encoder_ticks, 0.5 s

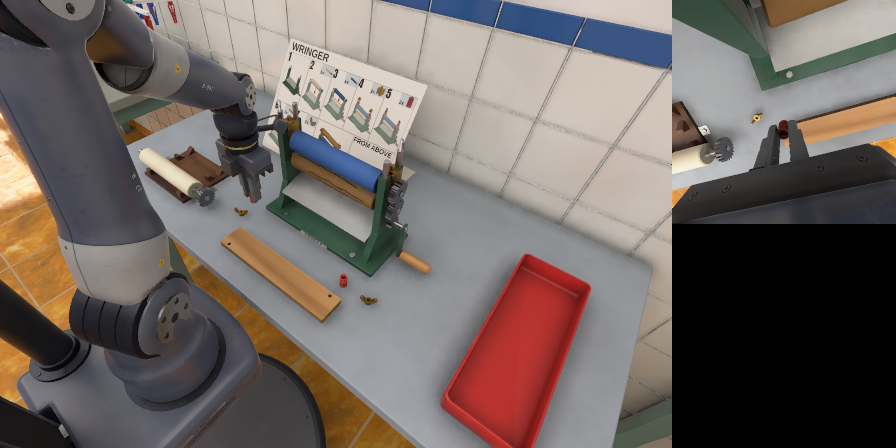R joints -24 17 108 0 55 24, 367 137 105, 0 0 -100, 0 -100 0, 15. Torso joints 393. Camera 42 -352 607, 54 43 -73, 63 -77 2
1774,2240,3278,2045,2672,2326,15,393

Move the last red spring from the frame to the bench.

1774,2340,3327,2045,2520,2327,0,393
